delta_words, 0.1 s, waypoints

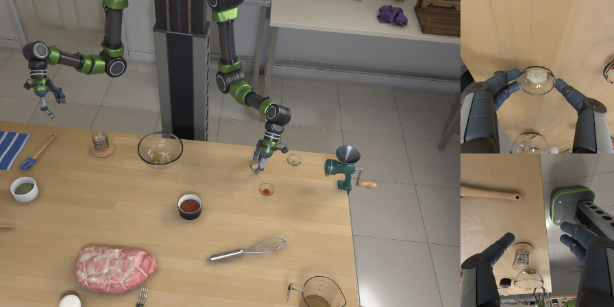R -652 1280 1397, 26 97 -4, 15 0 99, 74, tips 0 -46 145, 12 44 146, -12 45 147. L 179 1385 1215, -25 97 2, -8 0 -100, 54, tips 0 36 146, 12 -35 147, -12 -35 147. Base. Camera 1412, 4 74 68, 100 -5 0

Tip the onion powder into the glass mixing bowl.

R left 1 tipaway 0 open 1t500500500i500500500m500501500 L up 20 tipnear 1 close 16t500489498i500507499m500507499 B500501500
